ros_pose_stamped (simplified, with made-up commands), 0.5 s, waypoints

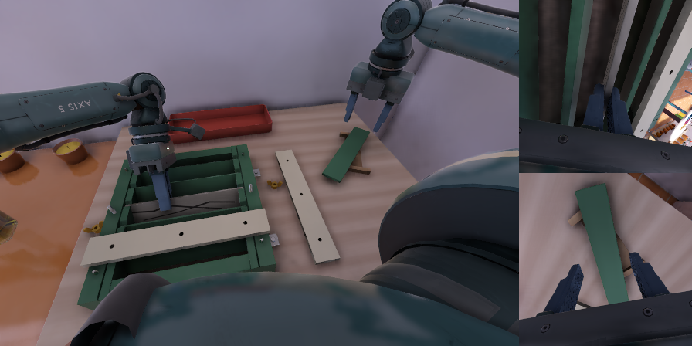R 377 -465 99, 0 0 -100, -89 -45 0, 61. L 404 16 41, -55 16 -82, -79 23 57, 7. Base. Head -28 48. Camera 99 -36 398, 60 -31 -74, -46 -89 0
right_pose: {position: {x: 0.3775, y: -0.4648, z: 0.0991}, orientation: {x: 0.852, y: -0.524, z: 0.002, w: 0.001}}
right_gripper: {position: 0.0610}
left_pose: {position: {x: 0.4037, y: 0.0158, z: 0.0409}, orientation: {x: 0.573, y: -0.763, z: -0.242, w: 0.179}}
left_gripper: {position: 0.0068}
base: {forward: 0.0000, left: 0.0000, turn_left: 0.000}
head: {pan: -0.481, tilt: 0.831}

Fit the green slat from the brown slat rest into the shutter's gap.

right_pose: {position: {x: 0.3777, y: -0.4649, z: 0.0990}, orientation: {x: 0.852, y: -0.524, z: 0.002, w: 0.001}}
left_pose: {position: {x: 0.4390, y: 0.0054, z: 0.0917}, orientation: {x: 0.574, y: -0.762, z: -0.241, w: 0.178}}
left_gripper: {position: 0.0000}
base: {forward: -0.0001, left: 0.0002, turn_left: 0.000}
head: {pan: -0.479, tilt: 0.829}
